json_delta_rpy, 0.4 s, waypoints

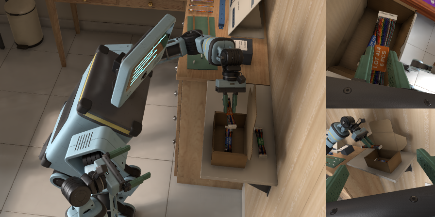R 230 -367 314, 76 65 -7, 65 -76 -6, 110. L 536 35 162, 6 -58 -81, -98 -19 6, 23. Base. Camera 393 -1141 1417, -7 67 -74, 99 11 1

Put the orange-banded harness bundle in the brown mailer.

{"right": {"position": {"x": 0.1, "y": 0.1, "z": 0.0}}, "left": {"position": {"x": 6.9, "y": -50.5, "z": -36.4}, "rotation": {"roll": -2.7, "pitch": -4.0, "yaw": -11.7}, "grip": 0.00}, "base": {"forward": 0.0, "left": -0.1, "turn_left": 0.0}}
